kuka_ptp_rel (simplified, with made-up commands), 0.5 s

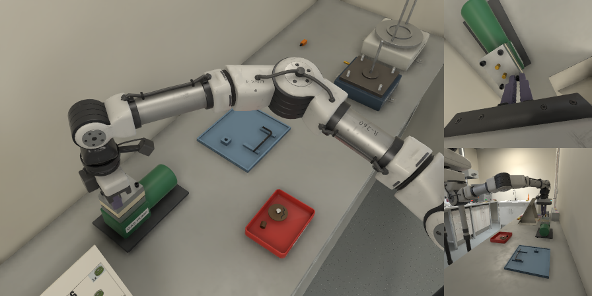R joints 10 104 -98 67 106 -89 166, 821 249 146, -1 -1 -100, -94 35 1, 9. Torso joints 611. Base. Camera 379 533 866, 36 -55 -75, -82 -57 3

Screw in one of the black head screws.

PTP_REL {A1 -0.11, A2 -0.11, A3 0.05, A4 -0.35, A5 0.13, A6 -0.20, A7 0.11}
GRIP(23.6)
